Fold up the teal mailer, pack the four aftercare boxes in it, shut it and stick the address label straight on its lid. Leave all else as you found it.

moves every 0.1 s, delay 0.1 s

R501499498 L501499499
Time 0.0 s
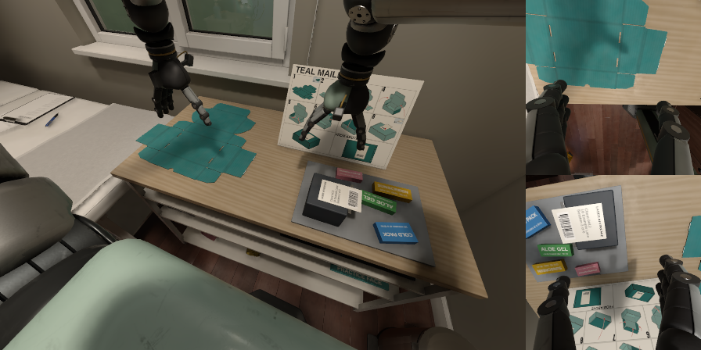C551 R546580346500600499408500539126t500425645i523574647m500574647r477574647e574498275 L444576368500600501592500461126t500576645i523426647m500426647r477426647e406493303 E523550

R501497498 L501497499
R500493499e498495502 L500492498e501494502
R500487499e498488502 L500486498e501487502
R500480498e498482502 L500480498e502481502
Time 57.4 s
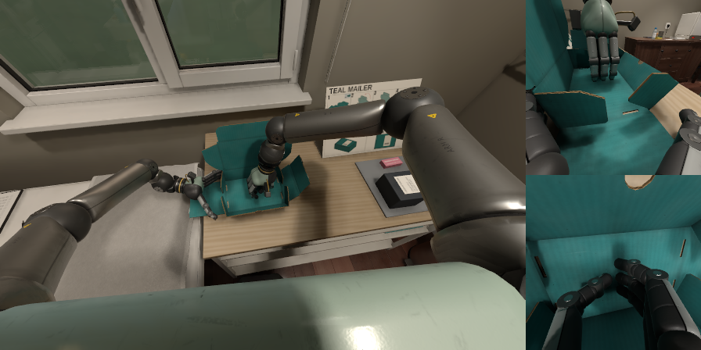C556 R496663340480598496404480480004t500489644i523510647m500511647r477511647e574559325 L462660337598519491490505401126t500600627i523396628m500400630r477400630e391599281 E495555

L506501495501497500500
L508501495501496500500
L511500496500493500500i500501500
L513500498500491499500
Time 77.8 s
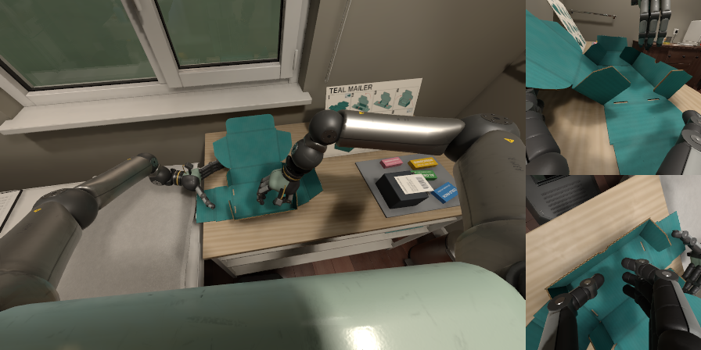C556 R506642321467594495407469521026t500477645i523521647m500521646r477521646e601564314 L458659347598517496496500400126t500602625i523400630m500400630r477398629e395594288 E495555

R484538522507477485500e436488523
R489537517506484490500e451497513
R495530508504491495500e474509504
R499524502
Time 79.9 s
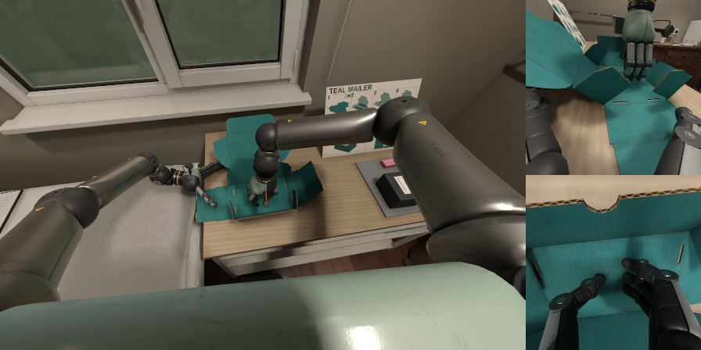C556 R499663332493600499402493483025t500479645i523521647m500521646r477521646e571564325 L458659348598517496496500400126t500595632i523398630m500408636r477400631e395594289 E495555

hold
Rt500493503
hold
Rt500492503
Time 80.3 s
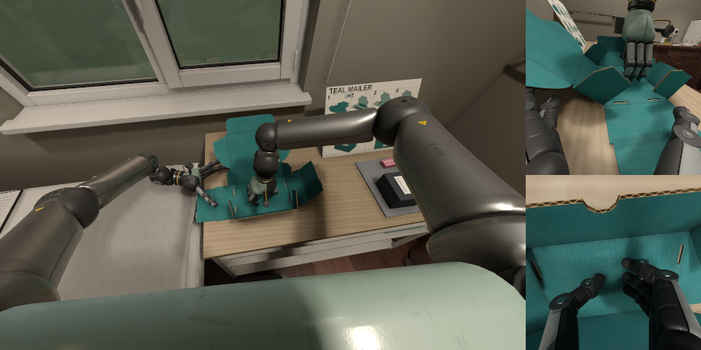C556 R499663332493600499402493483025t500478645i523521647m500521646r477521646e571564325 L458659348598517496496500400126t500594633i523397628m500417642r477401631e395594289 E495555

hold
R501508499
Rt500492502
hold
L503499499
L514499498500503500500
Rt500492503 L524500495500505500500
L525500488500506500500i500501501
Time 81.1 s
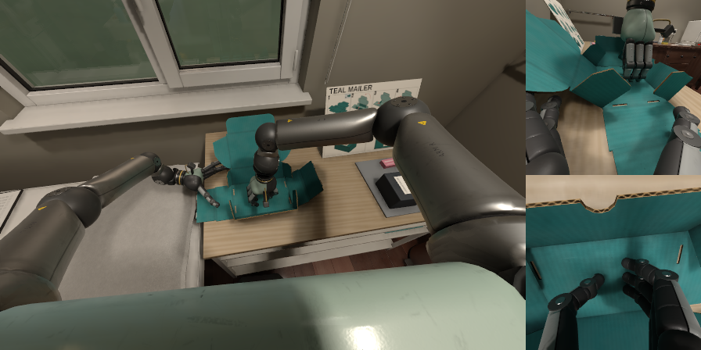C556 R499663332493600499402493483026t500477645i523521647m500521646r477521646e571564325 L462659347598517493493500400126t500594633i523396628m500417643r477401631e397594289 E495555

L519500479501505501500i500504504
L513501472502503501500
Rt500491503 L507502472503500500500i500504504
L503501482502499500500i500504503
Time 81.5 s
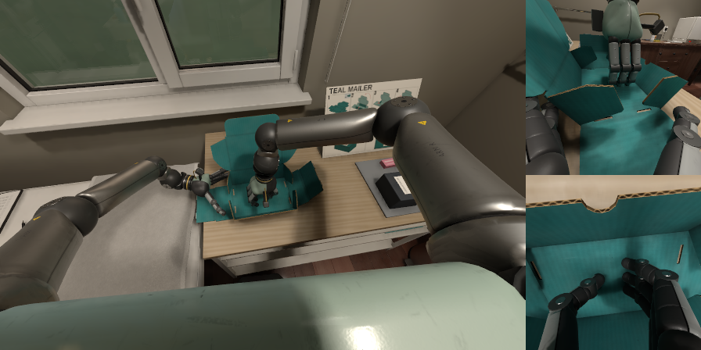C556 R499663332493600499402493483025t500478645i523521647m500521646r477521646e571564324 L469659338598518488488502401126t500594633i523399630m500417642r477401631e394598285 E495555

Li500499500m500503502
Li500497497m500507503
Li500496496m500510505
Lt500500499i500508504m500495495r500504502
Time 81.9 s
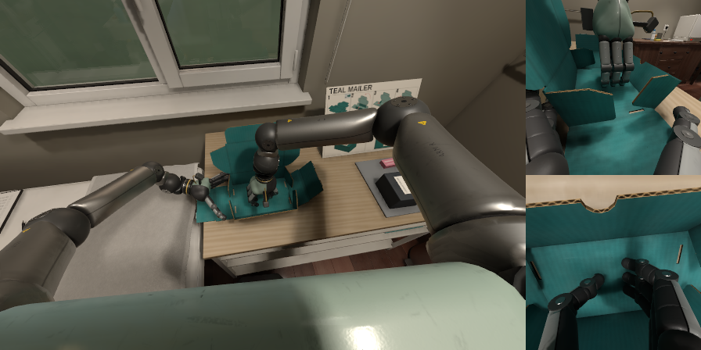C556 R499663332493600499402493483026t500478645i523521647m500521646r477521646e571564324 L469659335598518489489503401126t500594633i523399630m500416642r477401631e390600279 E495555

L502500497t500504496i500505502m500488490r500502500
L502500494t500507493i500499499m500480485r500497497
L502500494501500500500t500508492i500493495m500480484r500494495
Rt500492503 L503501493502500501500i500493495m500490493
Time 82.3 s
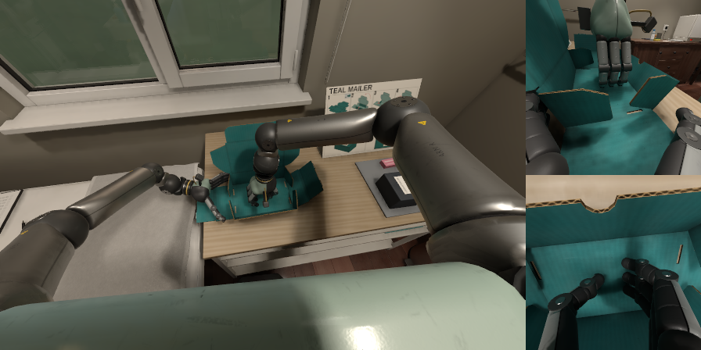C556 R499663332493600499402493483026t500477645i523521647m500521646r477521646e571564324 L470660334598518489489503401126t500598629i523401631m500403632r477401631e390601278 E495555

L505501493502499501500t500504497i500496497m500496497r500497498
L505501494502498500500
Rt500493502 L506501495501497500500
L508500495500496500500
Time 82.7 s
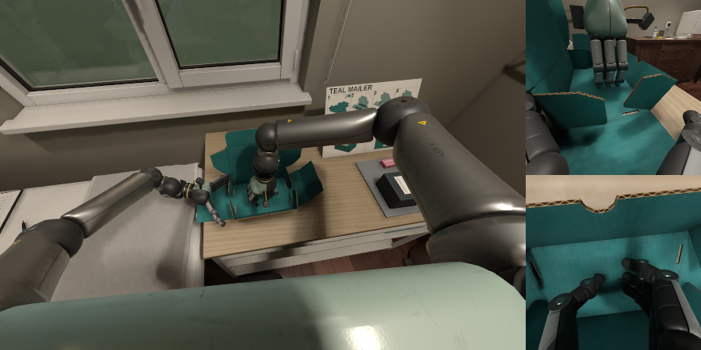C556 R499663332493600499402493483026t500477645i523521647m500521646r477521646e571564325 L471660332598519492491506401126t500603625i523396627m500399629r477398628e388602274 E495555

L511500496500493500500
L513500498500490499500i500501501
L514500500500490499500i500502501
Rt500494503 L513499501499491499500i500502502
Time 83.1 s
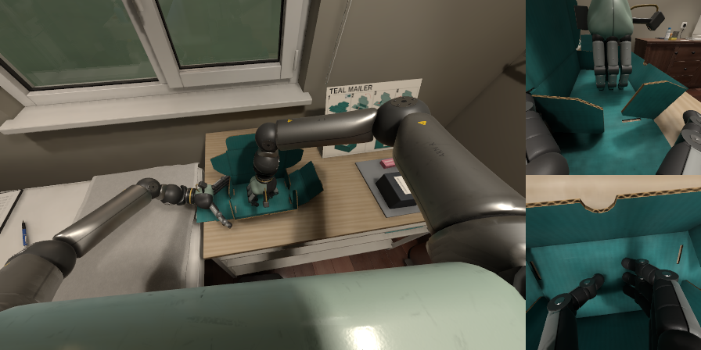C556 R499663332493600499402493483026t500477644i523521647m500521646r477521646e571564325 L475660331598518505504506400126t500603625i523395626m500399629r477397628e386607264 E495555

L511497501497494499500i500502502m500498499
L508496500496497498500i500502501
L505497500497500497500i500503503m500499499
Rt500494503 L504497500498501497500i500503502
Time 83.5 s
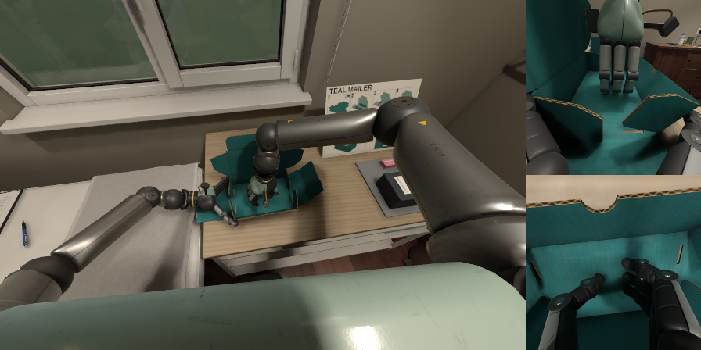C556 R499663333493600499402493483026t500478645i523521647m500521646r477521646e571564325 L477659332598515513513502401126t500603625i523397628m500396628r477397628e385611256 E495555

Li500502502m500501500
hold
Li500502502
hold
Lt500489510i500500501m500501502r500505505
Lr500511508
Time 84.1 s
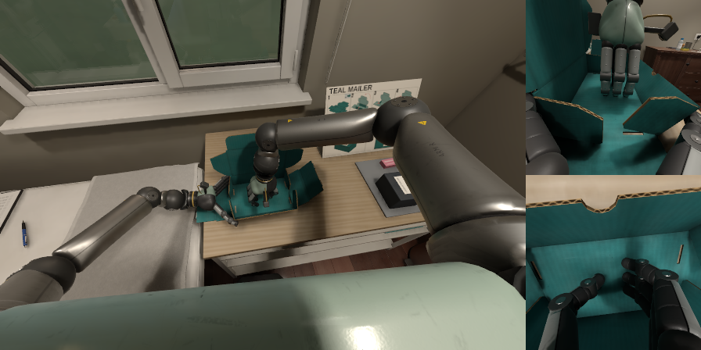C556 R499663332493600499402493483025t500478645i523521647m500521646r477521646e571564325 L477659332598514513513500401126t500603625i523396627m500399630r477397628e386612256 E495555

Lt500483513i500505504m500505505r500513509
Lt500486510i500512510m500513509r500513509
Lt500481512r500513508
Rt500494502 Lt500479512m500508506r500513508
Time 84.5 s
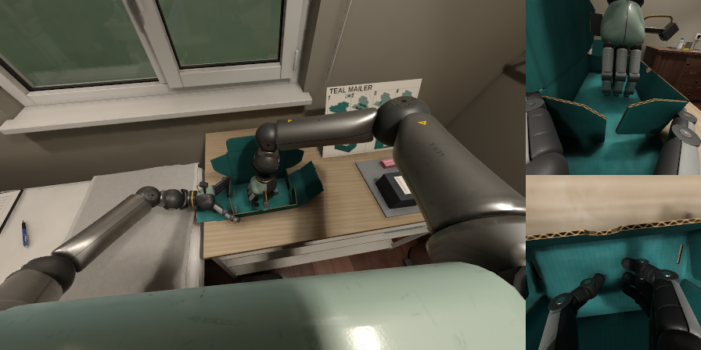C556 R499663332494600499402493483026t500478645i523521647m500521646r477521646e572564325 L476658333598514513514501401126t500590636i523398629m500404634r477407636e386612256 E495555

Lt500479511m500502502r500514507
Lt500484508m500503502r500514507
Rt500496502 Lt500487506i500506505m500506504r500514507
Lt500488506r500514507
hold
Rt500497502
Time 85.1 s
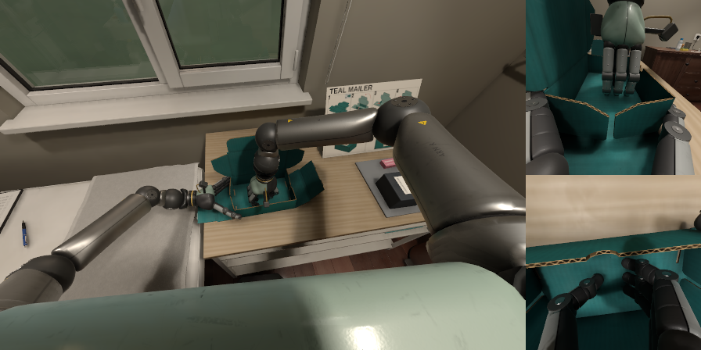C556 R500663332494600499402494483027t500476645i523521647m500521646r477521646e572564325 L476658333598514513513500401126t500582642i523401633m500407636r477412639e386611257 E495555

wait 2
Rt500498502 L506500497500501497500
L505499497501501494500
L504499497501501493500
L504499497501500494500
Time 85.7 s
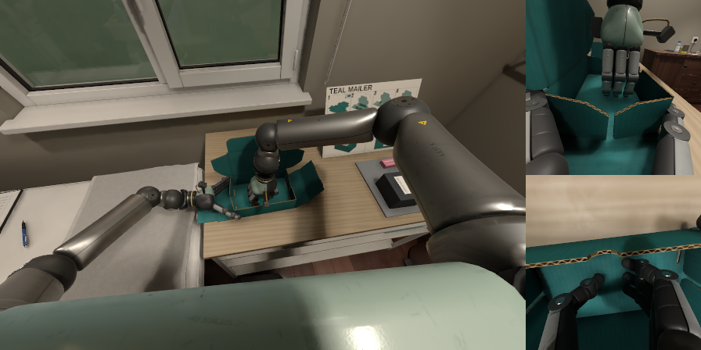C556 R500663332494600499402494483026t500477645i523521647m500521646r477521646e571564325 L476658333599510512512501401126t500581642i523401633m500407636r477412638e386612257 E495555

L504499498501500496500
L504499498500501497500
L504499498500501498500
hold
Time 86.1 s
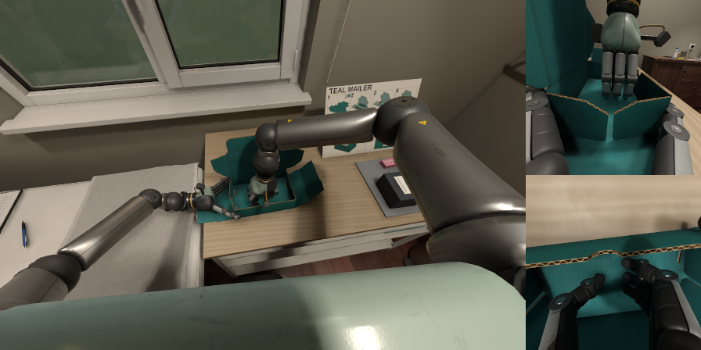C556 R499663332494600499402494483025t500478645i523521647m500521646r477521646e571564325 L475658332599504513513501401126t500581642i523402634m500407636r477411638e387613257 E495555

hold
L504501498500501498500
L503502498500501497500
hold
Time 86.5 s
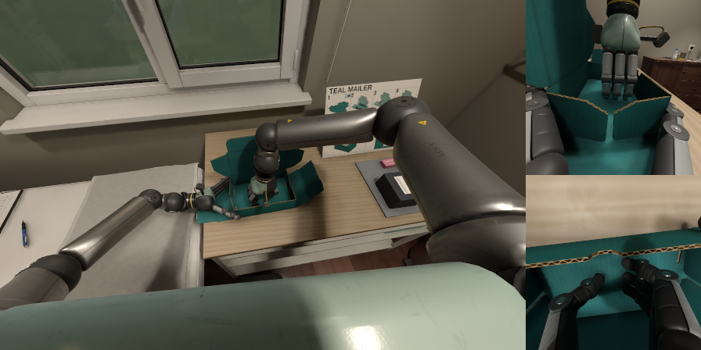C556 R499663332494600499402494483026t500478645i523521647m500521646r477521646e571564325 L475658332599502513513501401126t500581642i523403634m500407636r477411638e388613258 E495555

Rt500497501 L503502498500501499500
L503502498500501499500
hold
hold
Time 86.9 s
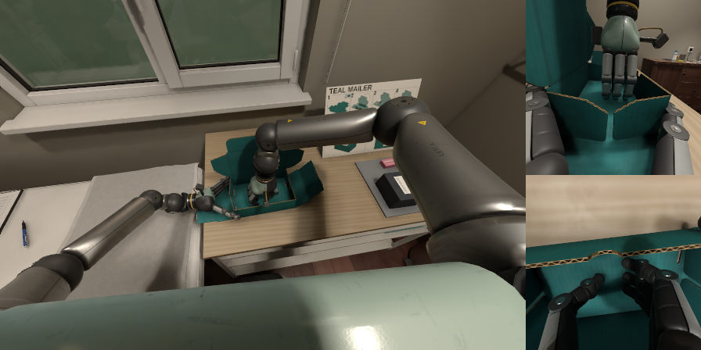C556 R499663333494600499402494483026t500478644i523521647m500521646r477521646e571564325 L475658332599501513513501401126t500580643i523403634m500407637r477411638e388613258 E495555

Rt500497502 L503500498500501496500
L503499498501501493500
L503499498
Li500505503
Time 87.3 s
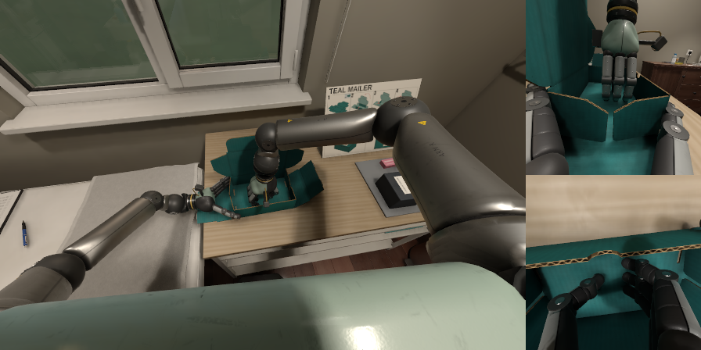C556 R499663333494600499402494483026t500477644i523521647m500521646r477521646e571564325 L475658332599498513513502401126t500580643i523404635m500408637r477411638e389614258 E495555

Li500506504
hold
R500504499t500495502i500502500m500502500r500503500
R500490499t500490502i500506500m500506500r500506500
R500471499t500486502i500509500m500509500r500509500
R503451500500500504500t500489500i500510500m500510500r500510500e514465501
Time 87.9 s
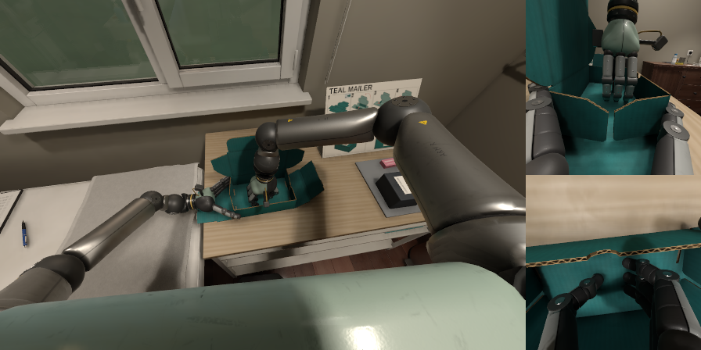C556 R499661332493600499402493483031t500474646i523523647m500523647r477523646e572563324 L475657332599497513513501401126t500581642i523405635m500409638r477412639e389614257 E495555

R508441500499500505500t500495499r500507500e523455498 Le506499508
R519440501498500510500e545464489
R531445504497500516500e570480477 L502501498500501497500
R544455508496500520500e584494464
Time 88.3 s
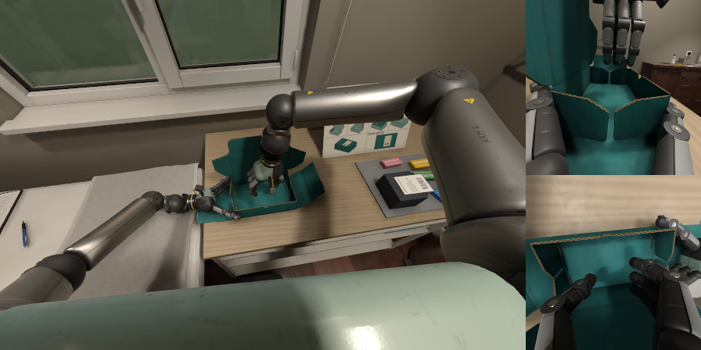C556 R503639332485599498403485483049t500465646i523532647m500532647r477532646e584548322 L476657332599497513513502401126t500582642i523406636m500410638r477413639e389614258 E495555

R553465510495500522500e581506452
R558479512496500521500 Le503502505
R561488515497500519500
R564493516496500519500
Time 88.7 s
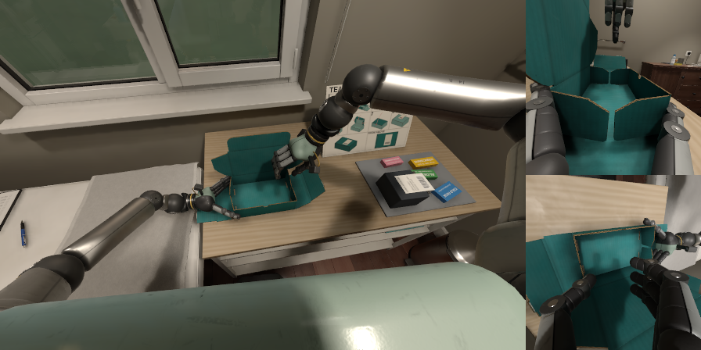C556 R522622337456589493412455485050t500465645i523533647m500533647r477533646e617547304 L475656332599497513513502401126t500582642i523406636m500410638r477413639e388613257 E495555

R563497515496500519500
R560504518497500519500
R555514521497500518500
R543532522497500516500
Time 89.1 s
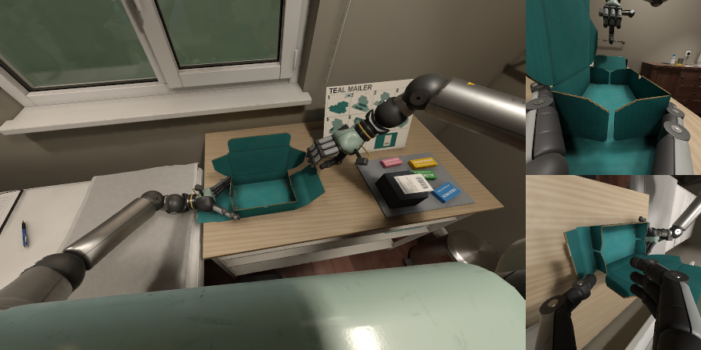C556 R549621345432573489428431488050t500465645i523533647m500533647r477533646e632552286 L475657332599496513513502401126t500582642i523406636m500410638r477413639e388613258 E495555

R530546521498500514500
R515555513498500513500
R501556504498500511500 Li500508506m500505503
R487545497499500509500 Lm500507504
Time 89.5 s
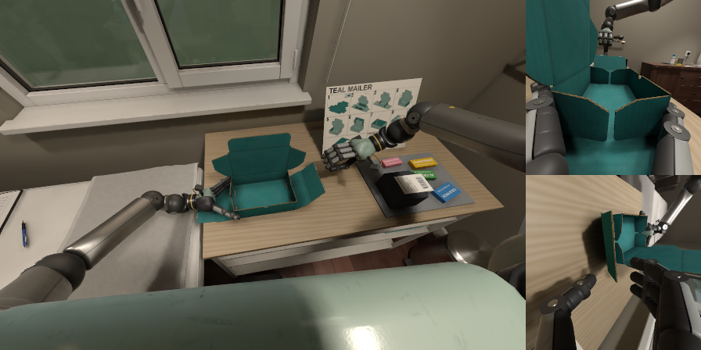C556 R563638353418555486446416491050t500465645i523533647m500533647r477533646e627561292 L475657332599496512513502401126t500582642i523406636m500410638r477413639e388613258 E495555

R480530495500500507500 Li500506504m500508504
R485516496 Lm500507504
R493505499500501501500 Lt500487506i500504503m500506503
Lm500505503
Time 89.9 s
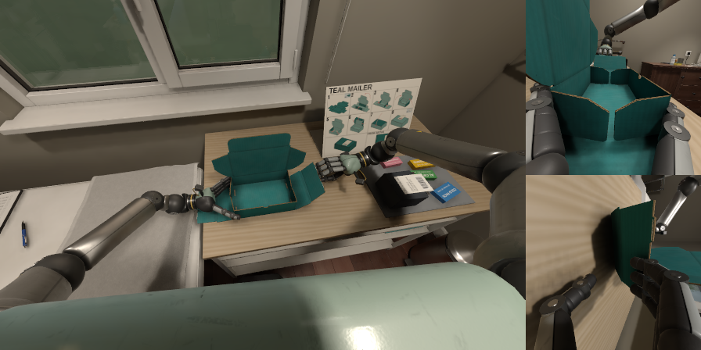C556 R557653352412545485455411492050t500465645i523533647m500533647r477533646e621572295 L475657332599497513513502401126t500582642i523408638m500412639r477413639e388613258 E495555

R500499499
hold
hold
R499499500
hold
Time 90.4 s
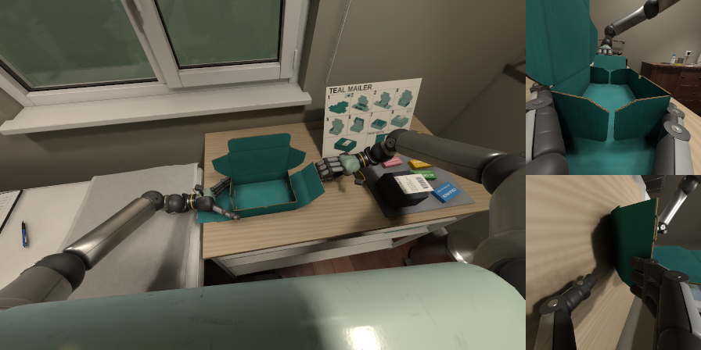C556 R557653352412545485455411492050t500465645i523533647m500533647r477533646e621572295 L475657332599497512513502401126t500582642i523407638m500412639r477413639e388613258 E495555

hold
R499499499
hold
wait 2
R486499495
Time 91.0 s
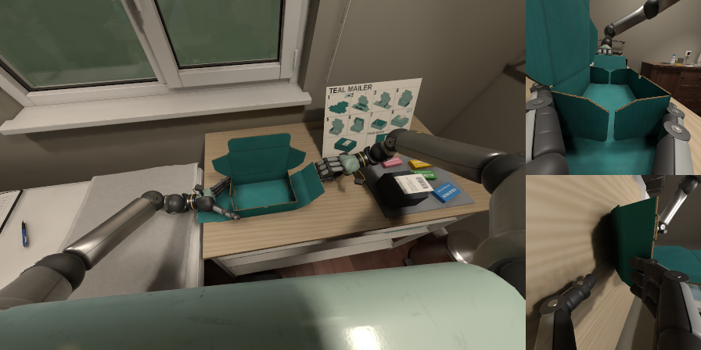C556 R556653352412545485455411492050t500465645i523533647m500533647r477533646e621572295 L475657332599497512513502401126t500582642i523407638m500412639r477413639e388613258 E495555

R472498491
R465494490500499501500
R466490492500499502500
R466487493499500504500
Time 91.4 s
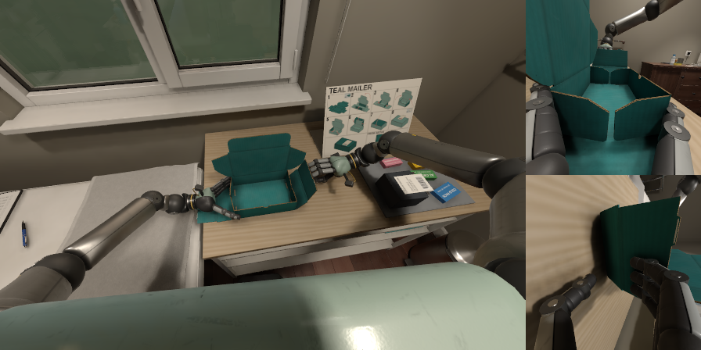C556 R545651349412544484456410492050t500465645i523532647m500533647r477533646e622574293 L475657332599497512513502401126t500582642i523407638m500412639r477413639e388613258 E495555

R467485493499500505500e499504499
R467487493500500500500e499499502 Li500506504
R467489494502500492500 Lr500512506
R473494496503500483500i500502500 Li500509507r500511506
